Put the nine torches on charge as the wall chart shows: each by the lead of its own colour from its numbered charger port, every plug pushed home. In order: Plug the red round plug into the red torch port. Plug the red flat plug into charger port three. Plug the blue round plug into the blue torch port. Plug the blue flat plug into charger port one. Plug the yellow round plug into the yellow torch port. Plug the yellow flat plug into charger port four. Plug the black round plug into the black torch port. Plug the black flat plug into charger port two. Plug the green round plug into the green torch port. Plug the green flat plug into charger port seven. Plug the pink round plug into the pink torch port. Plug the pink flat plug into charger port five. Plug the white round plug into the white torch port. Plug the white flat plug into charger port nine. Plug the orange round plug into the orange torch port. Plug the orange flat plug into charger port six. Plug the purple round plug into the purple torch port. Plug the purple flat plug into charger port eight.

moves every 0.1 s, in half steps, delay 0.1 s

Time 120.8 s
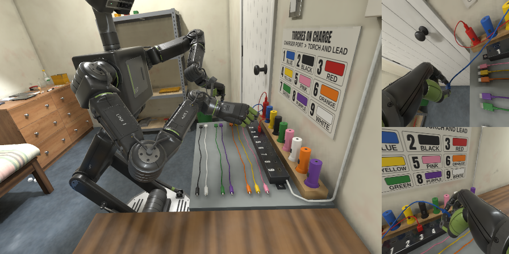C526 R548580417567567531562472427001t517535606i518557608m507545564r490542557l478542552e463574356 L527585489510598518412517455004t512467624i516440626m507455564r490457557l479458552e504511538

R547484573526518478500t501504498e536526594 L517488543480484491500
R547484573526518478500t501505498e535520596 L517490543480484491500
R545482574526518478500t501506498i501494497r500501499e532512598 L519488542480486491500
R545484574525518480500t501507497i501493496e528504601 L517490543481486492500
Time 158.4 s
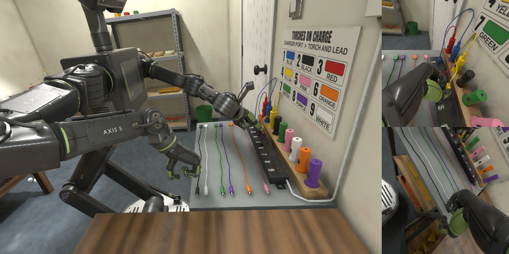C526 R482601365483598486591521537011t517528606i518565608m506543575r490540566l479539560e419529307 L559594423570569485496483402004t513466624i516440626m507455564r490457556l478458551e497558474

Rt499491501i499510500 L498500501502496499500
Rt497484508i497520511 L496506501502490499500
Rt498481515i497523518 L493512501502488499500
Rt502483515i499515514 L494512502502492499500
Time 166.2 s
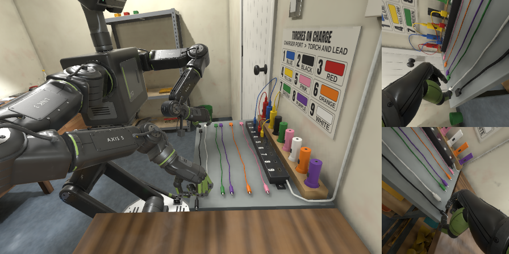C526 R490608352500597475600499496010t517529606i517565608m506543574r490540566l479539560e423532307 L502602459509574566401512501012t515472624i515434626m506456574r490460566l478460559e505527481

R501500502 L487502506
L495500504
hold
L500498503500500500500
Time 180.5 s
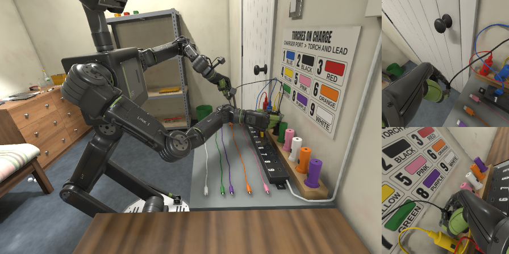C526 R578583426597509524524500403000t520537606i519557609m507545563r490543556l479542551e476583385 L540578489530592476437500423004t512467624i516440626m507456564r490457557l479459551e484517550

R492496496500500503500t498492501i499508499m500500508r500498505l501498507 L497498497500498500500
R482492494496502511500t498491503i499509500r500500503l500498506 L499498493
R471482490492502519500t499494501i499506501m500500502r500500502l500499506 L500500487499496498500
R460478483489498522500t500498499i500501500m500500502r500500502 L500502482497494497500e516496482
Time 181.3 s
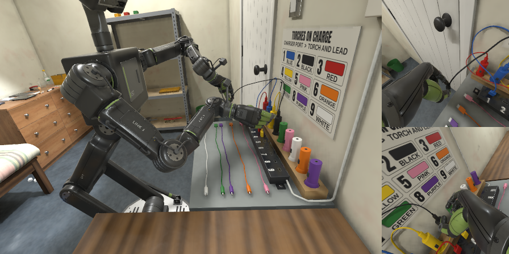C526 R566580420591532527531492405011t518529607i518565608m507543574r490540565l479539560e472585374 L541580483534591475442499418004t512467624i516440626m507456564r490457557l479459551e489517545

R453492456476474509500 L503502472496492495500
R453494458476476509500 L504504473496492495500
R456496459476476512500e474474415 L504504473496490495500
R459504459475476513500e477466418 L504504473496490495500
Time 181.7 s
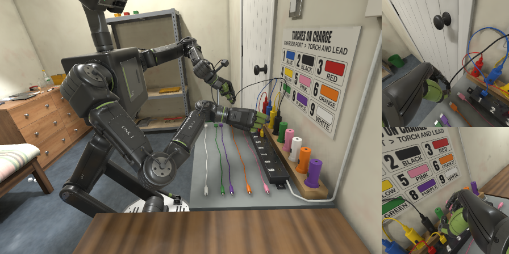C526 R556579412582545536549479415010t518529607i518565608m507543574r490540566l479539560e466583355 L543581477539589475448499415004t512467624i516440626m507456564r490457557l479459551e493519539

R461506462475478513500e476464427 L504502473496492495500
R461510465476478515500 L504502473496492495500
R462510466474478516500 L504504473496490495500
R462512464474478516500 L504504473496490495500
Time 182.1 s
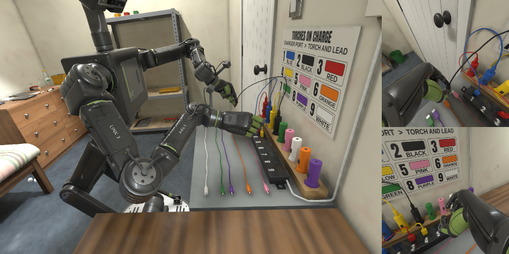C526 R547582404570560539565470430010t518529607i518565608m507543574r490540566l479539560e460576339 L544582471543587475454497411004t512467624i516440626m507456564r490457557l479459551e497520533

R464510465474478516500 L504504473496492495500
R462510466474480516500 L504504473496492495500e515504467
R462510466474480516500 L505504475496490495500
R462512466474478516500 L505502475496490495500
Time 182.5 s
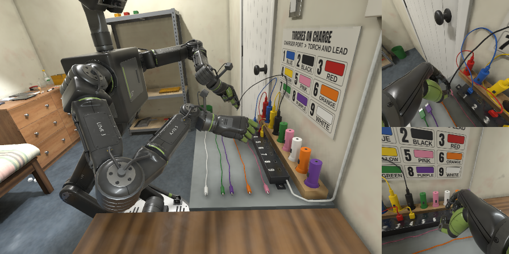C526 R538586396556575536578467447010t518529607i518565608m507543574r490540566l479539560e454567328 L546583465548585476460496408004t512467624i516440626m507456564r490457557l479459551e501522526

R463510468474478516500 L505504475496492495500e511522473
R463510468474478516500 L505504475496492495500e509536477
R463512468474478516500 L504504476495492494500e506546479
R462512469474478516500 L502504475495490494500e505550475
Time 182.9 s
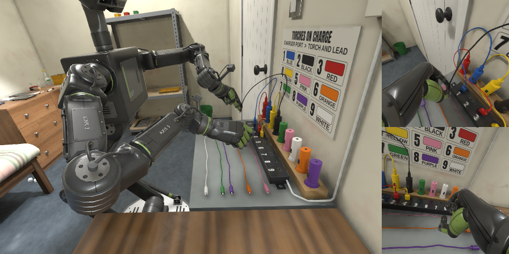C526 R530589389541587528589469467010t518529607i518565608m507543574r490540566l479539560e448557319 L547584460552582477466495406004t512467624i516440626m507456564r490457557l479459551e503527520

R462510469476478515500 L505502475495490494500e506542472
R462512469474478516500 L505504475496492495500e504540471
R462514469474480516500 L504506476496492495500e501546470
R463508471474480516500 L504502476495490494500e500542469
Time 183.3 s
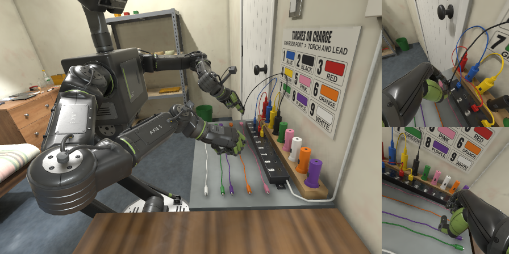C526 R521592382526595516596476488010t518529607i518565608m507543574r490540566l479539560e442549314 L549585454556580478472493404004t512467624i516440626m507456564r490457557l479459551e504536514

R462514472474478516500 L504506476496490495500e499540470
R463514471474478516500 L505504475496492495500e499532470
R462514469474478516500 L508504475495494494500e499528470
R462512469474478516500 L522510477492488491500e495538465
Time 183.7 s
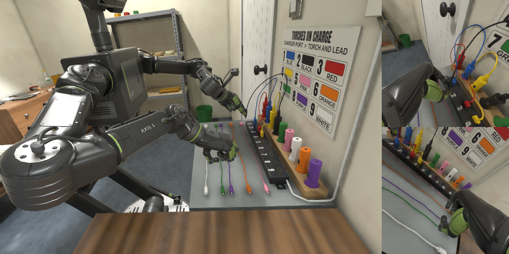C526 R513596374513599501599487507010t518529607i518565608m507543574r490540566l479539560e437543311 L550586448560577479478491403004t512467624i516440626m507456564r490457557l479459551e504544508

R462514472474480516500 L536518481491480489500e490550456
R462514472474480516500 L541524484491476489500t503488497e486554452
R463514474474480516500 L540528488491478489500t503486496i502512496m500499499r499500499e485552453
R468510477479482512500 L525524495494484492500t503485495i502514495e485540469
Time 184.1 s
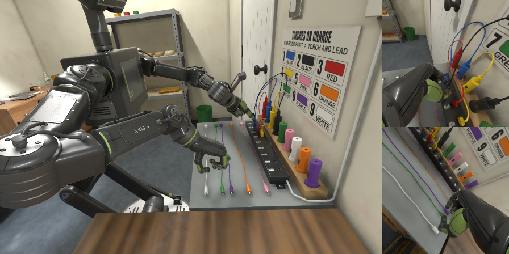C526 R504599367502599484597501523010t518529607i518565608m507543574r490540566l479539560e433539309 L558591444568572484492486401004t513467624i516440626m507456564r490457557l479459551e502554499

R477506485485488510500 L508518501t503483495i502516495e489526483
R488502492492494506500 L500508503t503485495i502514495
L498502504499500498500t502490497i501510497
hold
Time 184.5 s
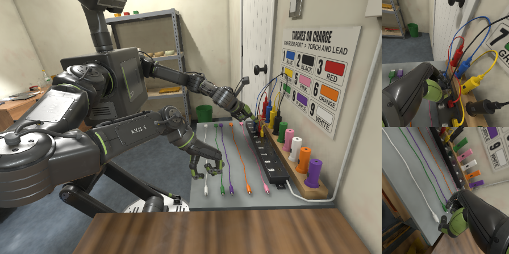C526 R500601364498597475595510531010t518529607i518565608m507543574r490540566l479539560e432538309 L561594444570570486496484401004t513466624i516440626m507455563r490457556l478459551e499560495

hold
L498498501
hold
R498498504 L500498503
R499498506 L501498504
hold
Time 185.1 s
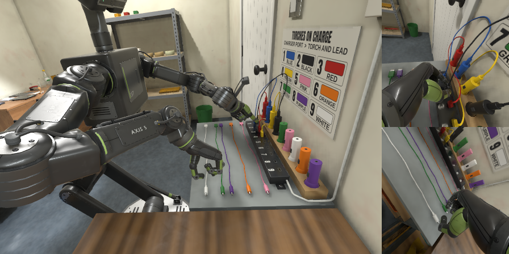C526 R501601364498597475595510530010t518529607i518565608m507543574r490540566l479539560e432538309 L561594444570570486496484401004t513467624i515440626m507455563r490457556l478459551e499560495

hold
hold
Rt498489500i498512500 L497502503502494499500
Rt497483509i497521513 L494508502502492496500e492518481
Rt498480516i498523518 L494510502502494496500e490522488
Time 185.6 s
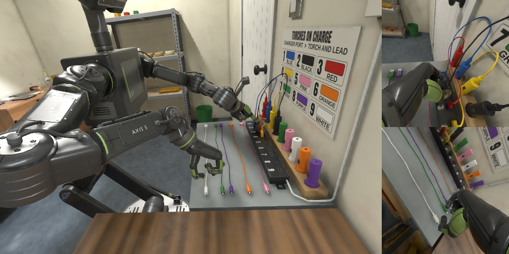C526 R501601364498597475595510530014t517527607i517568608m507543574r490540566l479539560e432538309 L561594444571569487498484401004t513467624i515440626m507455563r490457556l478459551e499560494

Rt501484515 L497508505502498499500
R497498503499500498500t501491508 L498504507
L498502507502500499500
Rt500498501 L498500501510500500500
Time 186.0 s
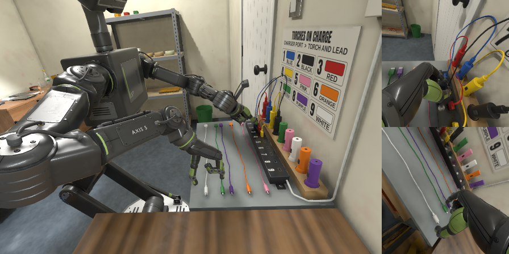C526 R501601364498597475595510530047t516505623i515591625m507543574r490540566l479539560e432538309 L561597445572569490500485401004t513467624i515440626m507455563r490457556l478459551e498563493

L500500497518500500500
Rt499499500 L499502493521500501500t500489497
L499502493518500500500
Rt499500500 L497502497511500501500t500488496i502512496
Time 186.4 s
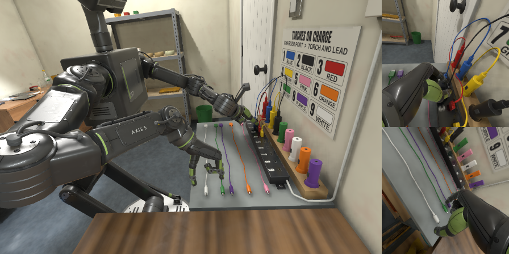C526 R500601364498597474595510530049t516503624i515591626m507543574r490540566l479539560e432538309 L561597444572569497500496400005t514467624i515440626m507455563r490457556l478459551e498562489

Lt500486496i502514496
Lt501484495i503516495
Lt501483495i503517494
Lt502480493i504520492
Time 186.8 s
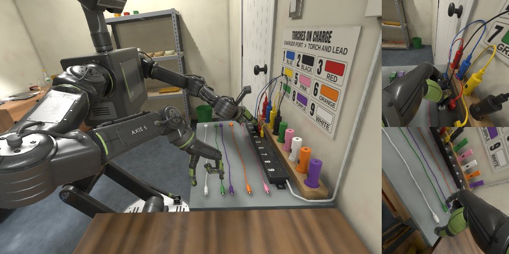C526 R500601364498597474595510530049t515503624i515591626m507543574r490540566l479539560e432538309 L561597444572569501500501400004t513466624i516440626m507455563r490457556l478459551e498562487

L501502502499500506500
L503502500499500511500t502481494i502519493
L503504500i500518493r500499499
L501508502
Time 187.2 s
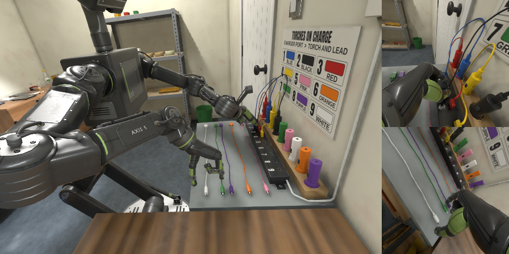C526 R500601364499597474595509530049t515503624i515591626m507543574r490540566l479539560e432538309 L561597443569572501500501400003t512466624i518441626m507455563r490457556l478459551e498561486

R500498503 L498510501
hold
hold
hold
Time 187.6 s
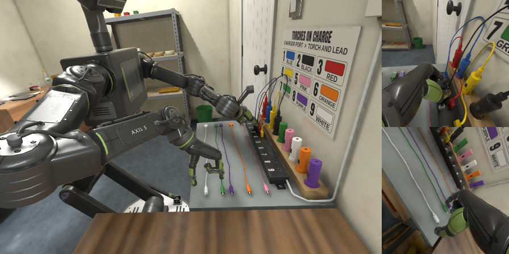C526 R500601364499597474595509530049t515503624i515591626m507543574r490540566l479539560e432538309 L561598443569572501500501400004t512467624i516441626m507455563r490457556l478459551e498561486

L498510501t505469487i505527487r500500501
L500512500t508458478i508538478
L500514500t508458477i508539477
L500518503t508458477r500500499
